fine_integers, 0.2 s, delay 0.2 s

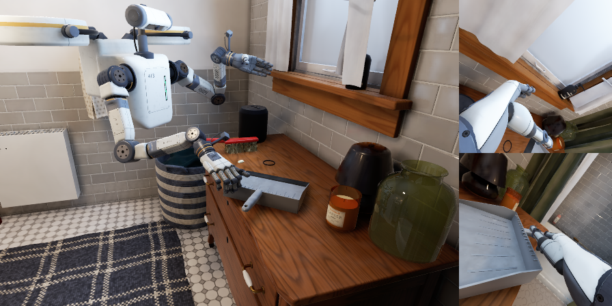R 566 -203 27, 37 -10 -92, 81 -45 38, 0, tips 64 96 80, 23 79 105, 5 85 111, -14 78 106, -32 69 92. L 448 248 382, 79 -59 -15, -57 -81 16, 96, tips 15 12 123, 21 -106 124, 4 -106 125, -13 -107 122, -28 -104 102. Camera 943 -883 470, -45 81 -37, 87 49 1
56584,-20296,2722,24224,14651,3986,0,6426,9585,8000,2273,7946,10526,473,8470,11149,-1358,7828,10611,-3150,6858,9154,44846,24791,38192,19993,-4899,16333,9600,1501,1195,12310,2111,-10563,12425,399,-10616,12531,-1257,-10691,12153,-2816,-10435,10223

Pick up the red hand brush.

59799,-22130,6791,22977,16553,4852,0,6420,9607,7932,2291,8073,10512,474,8458,11145,-1324,7903,10658,-3152,6848,9150,44841,24789,38191,19992,-4895,16329,9600,1501,1195,12310,2111,-10563,12425,399,-10616,12531,-1257,-10692,12153,-2816,-10435,10223
